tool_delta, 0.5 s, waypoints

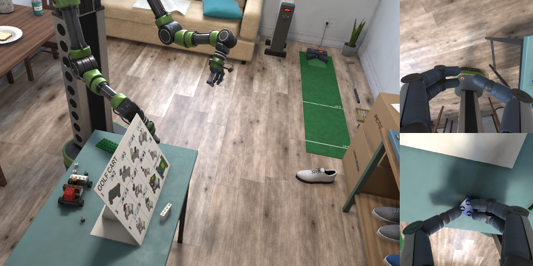R -143 1134 1207, 0 100 1, -100 0 -9, 15, tips 0 -17 130, 12 16 131, -12 16 131. L 166 935 1487, 0 100 0, -52 0 -85, 20, tips 0 19 129, 12 -18 131, -12 -18 131. Base. Camera 1142, 7 64 76, 99 -10 0

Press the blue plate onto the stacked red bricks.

R500500500500500500485t500506497i500493498m500493498 L500500500500500500501t500500500i500500500m500500500 B500500500
